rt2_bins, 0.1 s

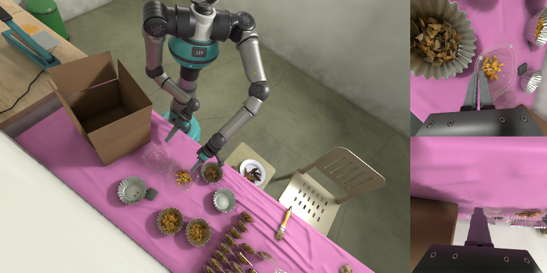R 308 -135 37, 51 -57 -65, 75 66 0, 0. L 481 -24 33, 25 -39 -89, 54 -70 46, 4. Camera 799 -243 1013, -44 28 -86, 18 96 22

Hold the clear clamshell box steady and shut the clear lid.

0 130 127 126 129 128 127 244 128 128 128 128 128 128 237
